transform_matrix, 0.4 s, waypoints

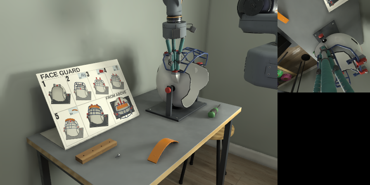R 538 -136 250, 0 -12 -99, 98 17 -2, 12. Camera -15 760 472, 62 -72 -31, -76 -65 0
matrix: -0.174 0.985 0.005 0.538 0.977 0.174 -0.121 -0.136 -0.120 -0.017 -0.993 0.250; gripper: 0.012

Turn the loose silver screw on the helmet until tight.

matrix: -0.728 0.686 -0.001 0.538 0.681 0.723 -0.119 -0.136 -0.081 -0.087 -0.993 0.250; gripper: 0.007
